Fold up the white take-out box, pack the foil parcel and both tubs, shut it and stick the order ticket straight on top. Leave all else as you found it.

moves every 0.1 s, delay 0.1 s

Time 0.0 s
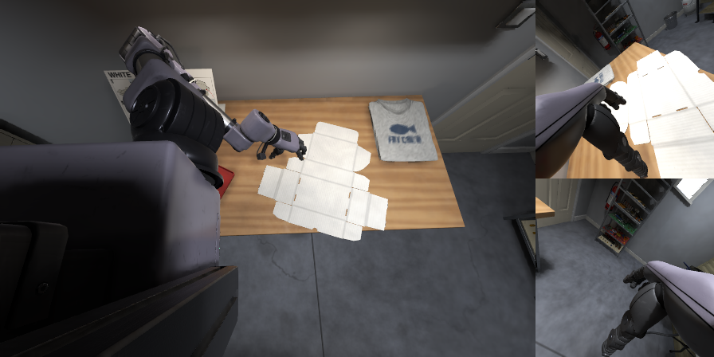C572 R611665136500600500600500503096t515488623i526605624m505606625r484606622l460602603e510636150 L519681334500600500400500497096t515512623i526395624m505394625r484394622l460398603e427597363 E588572

hold
E493515
E473514
E444511
E411509
E382506
E359502
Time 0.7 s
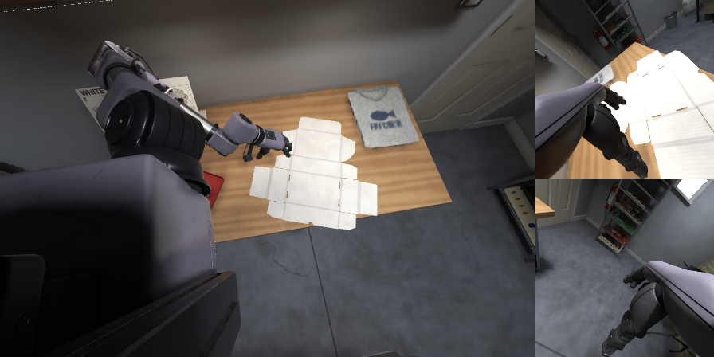C572 R628665158500600500598500521096t515488623i526605624m505606625r484606622l460602603e527636153 L501681336500600500402500479096t515512623i526395624m505394625r484394622l460398603e406597348 E577572

E342499
E334495
E336492
E347490
E368491
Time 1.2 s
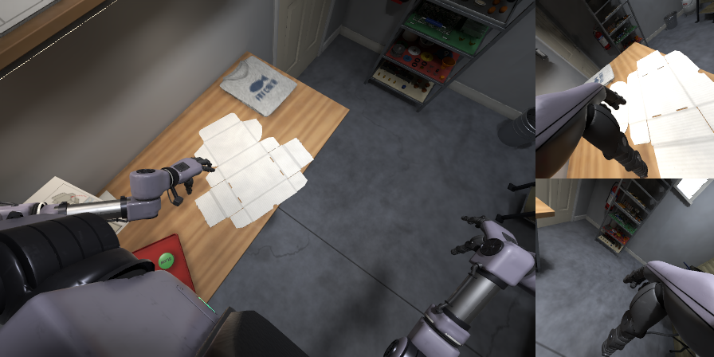C571 R644665286500600500546500589096t515488623i526605624m505606625r484606622l460602603e584636204 L426681301500600500454500411096t515512623i526395624m505394625r484394622l460398603e356597235 E527571

E395493
E429495
hold
hold
hold
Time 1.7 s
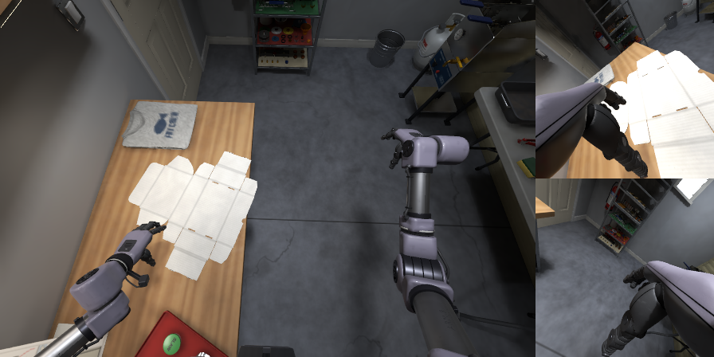C569 R609665343500600500502500600096t515488623i526605624m505606625r484606622l460602603e590637243 L407682262500600500497500400096t515512623i526395624m505394625r484394622l460398603e372597172 E501569

hold
hold
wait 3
Lm500512501r501507501l500501500
Lm500543488r503533498l504518506
Lm500559464r505561474l510548499
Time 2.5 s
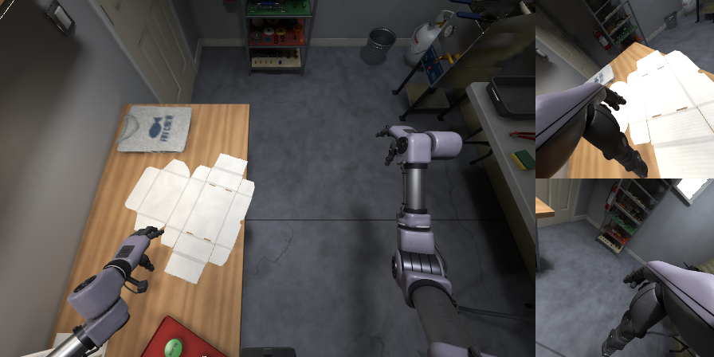C569 R607665346500600500501500600096t515488623i526605624m505606625r484606622l460602603e590637245 L406682260500600500499500400096t515512623i526395624m505401626r484398622l461399604e374597170 E500569

Li500501500m500545454r504555453l512561474
Lm500521465r502531450l508543454
Lr500508472l503517459
Li500499500m500502493l500501479
Lm500500495r500500495l500500493
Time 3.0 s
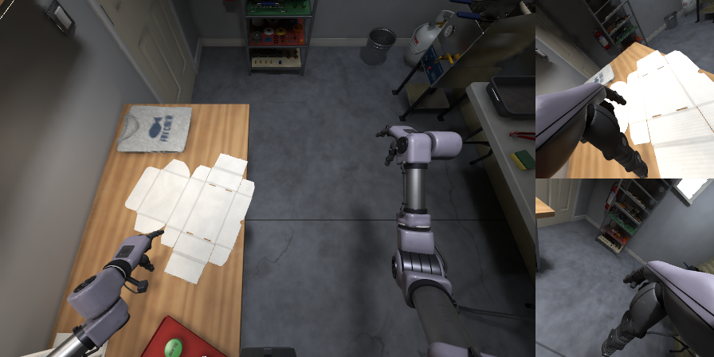C569 R607665346500600500501500600096t515488623i526605624m505606625r484606622l460602603e590637245 L406682260500600500499500400071t515512623i526395624m505457578r489461570l473463562e374597170 E500569

Rm500499500
Rm500488501r501494501l500499500
Rm500457488r503467498l504483506
Rm500442464r505439474l510452499
Ri500499500m500455454r504445453l512438474
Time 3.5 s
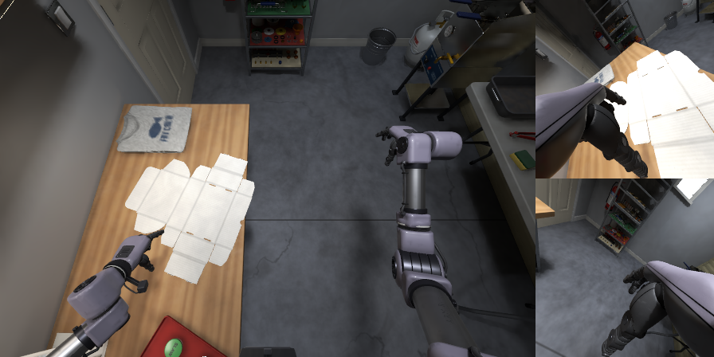C569 R607665346500600500501500600082t515488623i526605624m505564613r487571618l465582609e590637245 L406682260500600500499500400072t515512623i526395625m505456574r489460566l473463560e374597170 E500569

Rm500479465r502469450l508456454
Rr500492469l503483458
Ri500501500m500498493r500499488
Rm500500495r500500495
R493502497501497501500t500503501i499492501l500500498 L503501505501503499500t500497501i500503501
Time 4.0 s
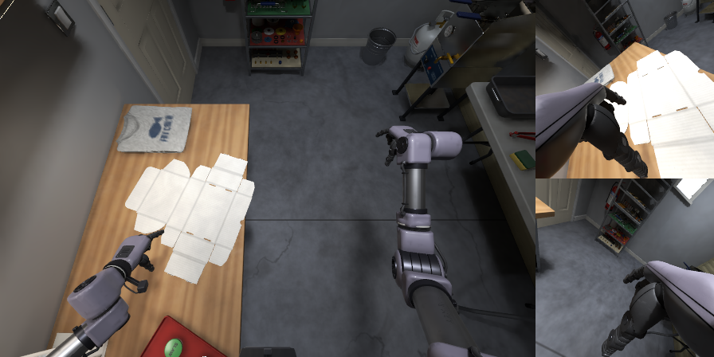C569 R607665346500600500501500600072t515488623i526605624m505543577r489540568l473537561e590637245 L406682260500600500499500400072t515512623i526395625m505456574r489460566l473463560e374597170 E500569

R479507492503492502500t500506501i499488501r500500499 L509502516503510498500t500494501i499507501
R469511487505488502500t500509501i499488500 L514502525506515497500t500491501i499509501
R464512485506486503500t500510500i499491498 L516502528507517496500t500489501i499510500
R464512485507485503500t500511499i499491494 L516502529507517496500t500489499i499510498
R463512485507485503500t500511494i499490490 L516502529507518496500t500489494i499510494
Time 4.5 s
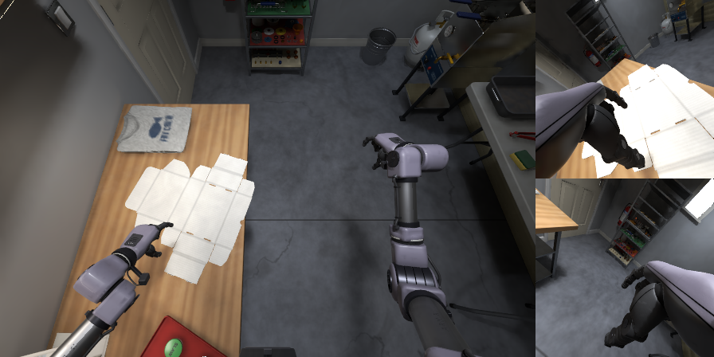C569 R592670340496600508480491598050t515500624i524587623m505544574r489540566l473537560e587642235 L413683272507599508476510404052t515499625i525409625m505456574r489460566l473463560e382613170 E500569

R463512485506485503500t500511490i499490487 L516502529507518497500t500489489i499510489
R463512486506485504500t500510486i499491490 L515503529507518497500t500490486i499510487
R464512486506485504500t500510489i500497494 L516503529507517496500t500490489i499509490
R464512486506485504500t500504494i500497498 L516503529506517496500t500496500i500504499m500500499r500500499
R464512485506485504500t500504498 L515502529506518496500t500501499i500499499m500500501r500500499
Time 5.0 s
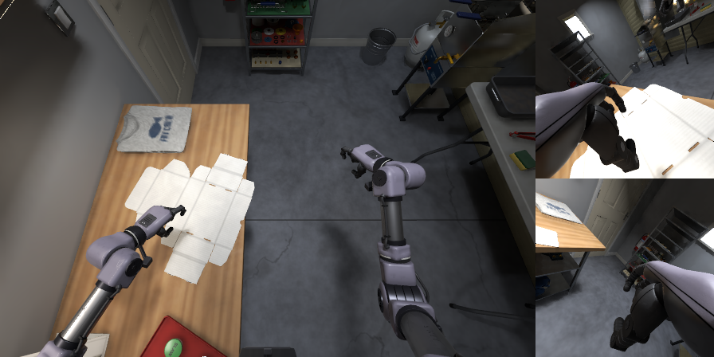C569 R575675333488598516459480589029t515516610i524576610m505544574r489540566l473537560e583646227 L421684286516597516451522416028t515484610i524424611m505456574r489460566l473463560e386623179 E500569

R464512485506485503500 L516502529507518496500t500499498i500501498m500500501r500499500
R464512486506486503500 L515503528506517496500i500502497r500500501
R464513486506486504500 L516503529506518496500t500500499i500500499m500500499
R464512486506485504500 L515503530507518496500t500499499i500501500m500500499
R464512486506485503500 L515503530507518496500t500499500
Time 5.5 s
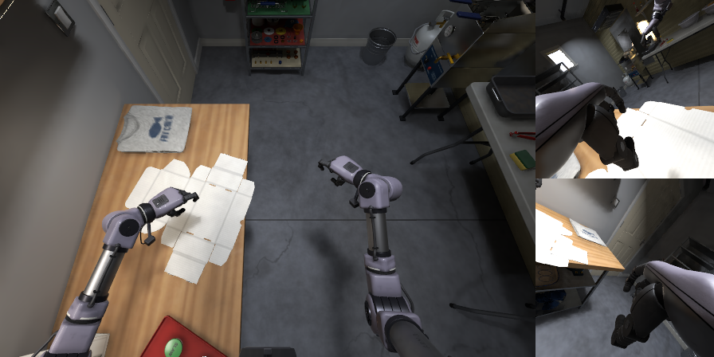C569 R555682326478595523439468573026t515518609i523574609m505544574r489540566l473537560e575650220 L430686301528594520429535439028t515483609i524424610m505456574r489460566l473463560e393635196 E500569

R470510488505488503500 L513502524505514497500
R485505494503493502500 L507500513503507499500
R496502498
hold
hold
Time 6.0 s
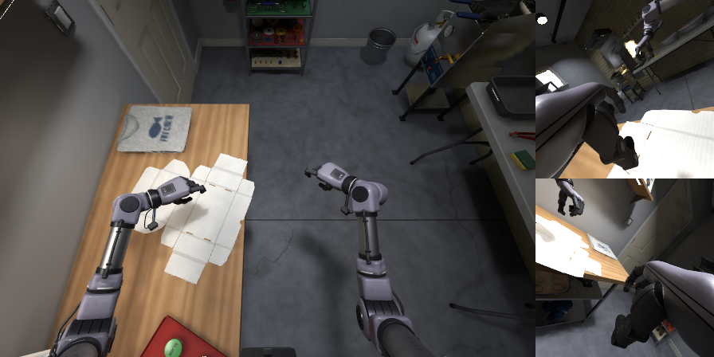C569 R545685323472593525430462561026t515518609i523574609m505544574r489540566l473537560e570651218 L434686309535591521422541453026t516482609i523425610m505456574r489460567l473463560e400640210 E500569

hold
hold
R500504500e500504500 L500504500e500504501
R500511500e500511500 L500511500e500511501
R500519500e500518500 L500519500e500518501
R500525500e500521500 L500525499e502522501
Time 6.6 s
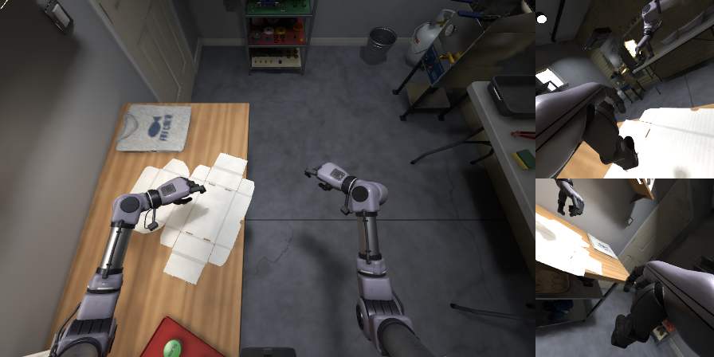C569 R545685323472593525430462561026t515518609i523574609m505544574r489540566l473537560e570650218 L434687309534591521422540453026t516482609i523425610m505456574r489460567l473463560e400640210 E500569

R500527500e499522500 L500527500e502523501
R500524500e500522500 L501525500e502523501
R500521500e500522500 L500521500e500522501
R500520500e500521500 L500520500e499521501
R500521500e500522500 L500520500e499521501
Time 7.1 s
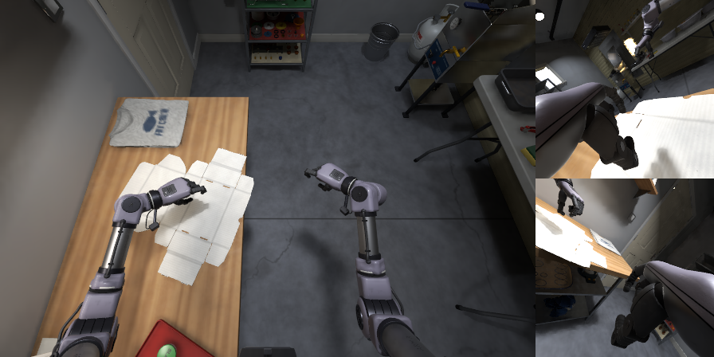C569 R545687323472593525430462561026t515518609i523574609m505544574r489540566l473537560e570651218 L434688309535591521422541453026t516482609i523425610m505456574r489460567l473463560e400641210 E500569

R500519500e500521500 L500519500e499521501
R500515500e501521500 L500515500e496519500
hold
L500501500
hold
